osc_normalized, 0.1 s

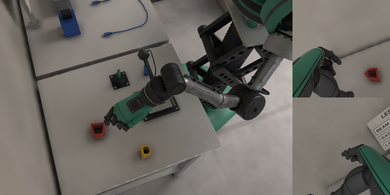R 511 -104 452, 23 95 -20, 97 -24 -1, 96, tips 15 -12 123, 21 106 124, 4 106 125, -13 107 122, -28 104 102. L 579 368 215, 21 -7 -97, -91 -37 -18, 47, tips 15 -4 124, 15 -89 125, 6 -44 74, -10 -40 66, -22 -39 60. Base. Camera 582 641 929, -12 -41 -91, -98 19 4

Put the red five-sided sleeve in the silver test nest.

[0.000, 0.000, 0.000, 0.000, 0.000, 0.000, -1.00, 0.000, 0.000, 0.000, 0.000, 0.000, 0.000, 0.000, 0.000, 0.000, 0.000, 0.000, 0.000, 0.000, 0.000, 0.000, 0.068, -0.051, -0.119, 0.089, 0.066, -0.066, 0.02, 0.000, 0.000, 0.000, 0.000, 0.000, 0.000, 0.000, 0.000, 0.000, 0.000, 0.000, 0.000, 0.000, 0.000, 0.000, 0.000, 0.000, 0.000]
